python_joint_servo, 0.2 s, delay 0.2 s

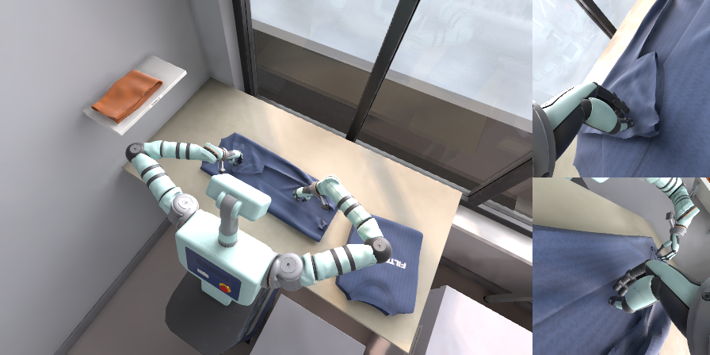R joints 99 76 -76 114 145 -66 -39, 471 -126 17, -1 4 -100, -27 96 4, 10, tips 13 28 104, 18 50 105, 4 50 105. L joints 83 100 -63 138 81 -57 64, 493 233 19, 4 -2 -100, -91 41 -4, 10, tips 13 -28 104, 18 -50 105, 3 -51 105. Torso joints 89. Base. Camera 7 -253 1151, 38 25 -89, 50 -87 -3
right.servo_j([1.736, 1.328, -1.335, 1.997, 2.532, -1.160, -0.675])
right.gripper.move(0.010)
right.move_thumb(0.013, 0.028, 0.104)
right.move_index(0.018, 0.050, 0.105)
right.move_middle(0.004, 0.050, 0.105)
left.servo_j([1.448, 1.742, -1.105, 2.405, 1.420, -0.987, 1.124])
left.gripper.move(0.010)
left.move_thumb(0.013, -0.028, 0.104)
left.move_index(0.018, -0.050, 0.105)
left.move_middle(0.003, -0.051, 0.105)
torso.move(0.089)
base.move(0.000, 0.000, 0.000)

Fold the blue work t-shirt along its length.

right.servo_j([1.726, 1.322, -1.331, 1.985, 2.550, -1.169, -0.692])
right.move_thumb(0.013, 0.027, 0.105)
right.move_index(0.018, 0.051, 0.106)
left.servo_j([1.444, 1.740, -1.107, 2.404, 1.413, -0.984, 1.126])
left.move_thumb(0.013, -0.027, 0.105)
left.move_middle(0.003, -0.050, 0.106)
